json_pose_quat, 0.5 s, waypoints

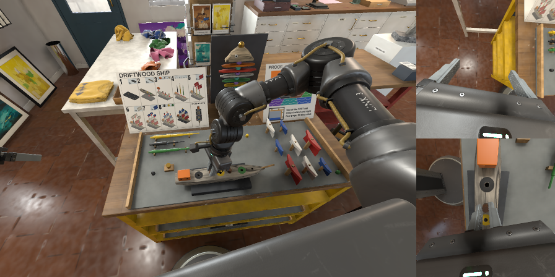R 417 -110 898, -3 21 -98, 99 13 0, 14. L 569 498 1005, 47 -17 -87, -34 -94 0, 110. Base. Camera 125 -20 1448, 62 -16 -76, -26 -97 0
{"right": {"position": [0.417, -0.110, 0.898], "rotation": [0.079, -0.657, -0.747, -0.070], "gripper": 0.014}, "left": {"position": [0.569, 0.498, 1.005], "rotation": [0.046, 0.952, -0.164, 0.256], "gripper": 0.110}, "base": [0.000, 0.000, 0.000]}

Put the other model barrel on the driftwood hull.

{"right": {"position": [0.417, -0.109, 0.891], "gripper": 0.038}}
